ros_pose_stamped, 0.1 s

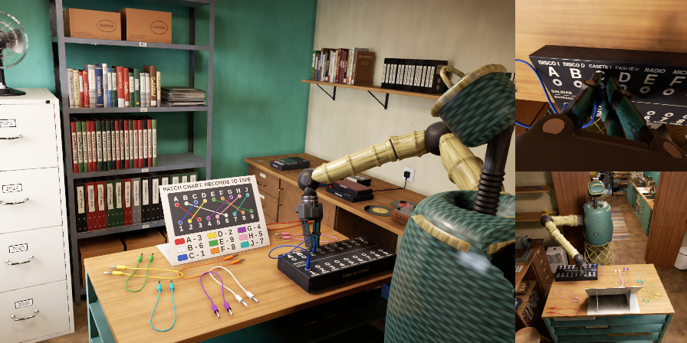R 734 -89 917, -34 7 -94, -20 -98 0, 13. Camera -450 802 1575, 85 -46 -26, -46 -88 5
pose: {position: {x: 0.7336, y: -0.0894, z: 0.9167}, orientation: {x: -0.979, y: 0.100, z: 0.177, w: 0.018}}
gripper: {position: 0.0126}

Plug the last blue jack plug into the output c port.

pose: {position: {x: 0.7334, y: -0.0906, z: 0.9135}, orientation: {x: -0.988, y: 0.102, z: 0.113, w: 0.008}}
gripper: {position: 0.0000}
